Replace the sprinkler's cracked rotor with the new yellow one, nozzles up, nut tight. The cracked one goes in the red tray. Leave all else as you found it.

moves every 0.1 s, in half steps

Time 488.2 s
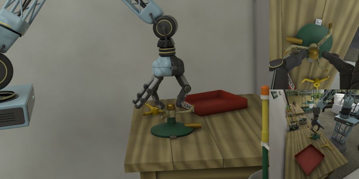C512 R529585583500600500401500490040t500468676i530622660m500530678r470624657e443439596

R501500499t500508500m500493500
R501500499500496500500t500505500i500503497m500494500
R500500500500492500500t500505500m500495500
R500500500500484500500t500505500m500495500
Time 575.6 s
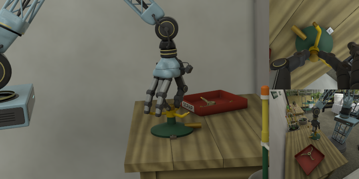C512 R530586581501600500422501437020t500477675i530596676m500520678r470596676e445438588

R490496512501500501500m500499500
Rt500501500m500498499
R499496501t500500499
R499484501t500496499i500502499m500501498r500502499
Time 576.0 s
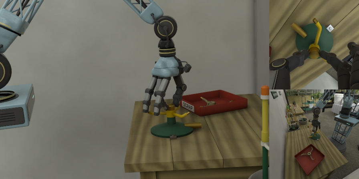C512 R529585583501600500422501438027t500474675i530596676m500524679r470596676e444438589

R499464499t500491500i500515492m500507498r500515492
R501438499t500487501i500517490m500512499r500517490
R500418500t500487501i500516490m500513500r500516490
R500408503t500489501i500514490m500510501r500515489
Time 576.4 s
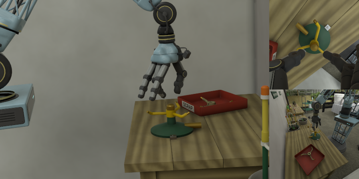C512 R529570583501600501422501437051t500462676i530614666m500536677r470614666e438433587

R499412501t500494500i500512491r500512491
R500430500t500497500r500508493
R501454499i500504496
R500478500m500501500r500502498
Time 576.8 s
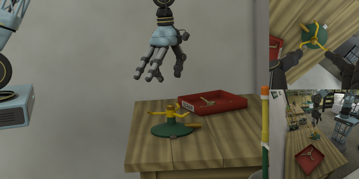C512 R529557583501600500422501437059t500458676i530622659m500540678r470623658e430429585

Ri500503497
Ri500505496
hold
Ri500502498
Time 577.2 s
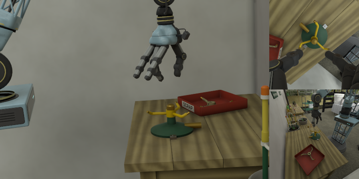C512 R529557583501600500422501437059t500458676i530625657m500540678r470625657e430429585

hold
hold
hold
hold
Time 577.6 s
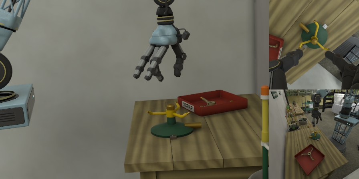C512 R529557583501600501422501437059t500458676i530625657m500540678r470625657e430429585

hold
hold
hold
hold
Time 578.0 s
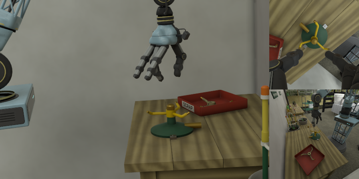C512 R529557583501600501422501437059t500458676i530625657m500540678r470625657e430429585

done
